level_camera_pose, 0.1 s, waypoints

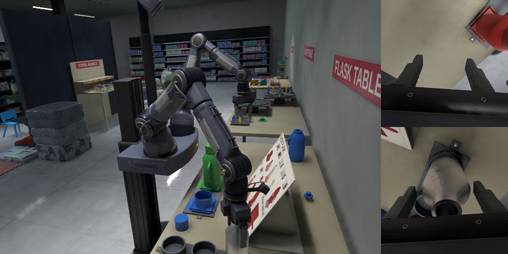R 108 558 648, 0 100 0, 20 0 -98, 90. L 274 384 1366, 0 100 0, -96 0 -29, 67. Base. Camera 690, -2 30 95, 100 6 0
R527640412500600500520500402090 L569596592500600500404500471067 B500500500

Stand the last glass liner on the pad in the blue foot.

R527642412500600500520500402090 L568596592 B500501500
